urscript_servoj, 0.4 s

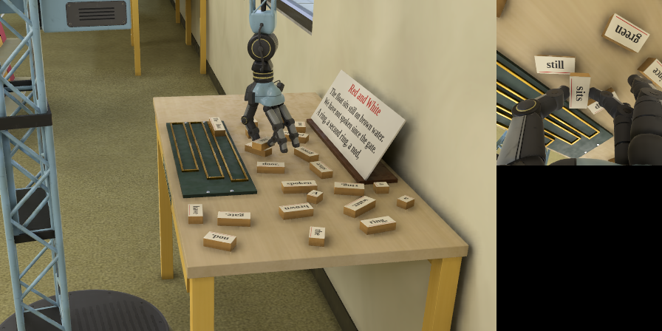R joints -5 64 -2 115 33 -1 30, 583 20 72, 3 -4 -100, 52 -85 5, 31, tips 0 -28 175, 30 95 177, 0 26 178, -30 95 176. Torso joints 786. Base. Camera -131 -1734 754, 33 87 -38, 94 -35 2
servoj([-0.0953, 1.1119, -0.0395, 2.0155, 0.5841, -0.0103, 0.5150])
rq_move(204)
set_thumb([0.000, -0.028, 0.175])
set_index([0.030, 0.095, 0.177])
set_middle([0.000, 0.026, 0.178])
set_ring([-0.030, 0.095, 0.176])
set_torso([0.786])
set_base([0.000, 0.000, 0.0000])

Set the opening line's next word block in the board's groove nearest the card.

servoj([-0.2930, 1.1099, 0.0120, 2.0904, 0.3989, -0.1002, 0.3298])
rq_move(228)
set_thumb([0.000, -0.021, 0.173])
set_middle([0.000, 0.012, 0.174])
set_base([0.000, 0.000, 0.0002])
